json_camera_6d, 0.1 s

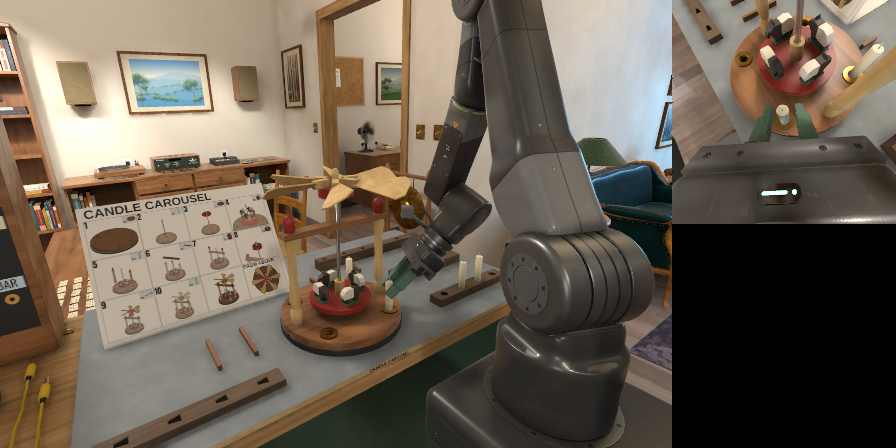R 115 135 757, -65 73 21, -4 -31 95, 31. Base. Camera 1319, -4 -95 -31
{"arm": {"position": [0.115, 0.135, 0.757], "rotation": [-0.761, -0.605, -0.233, -0.044, -0.311, 0.950], "gripper": 0.031}, "base": [0.000, 0.000, 0.000]}

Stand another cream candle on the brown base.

{"arm": {"position": [0.137, 0.114, 0.753], "rotation": [-0.761, -0.606, -0.233, -0.044, -0.311, 0.949], "gripper": 0.031}, "base": [0.000, 0.000, 0.000]}
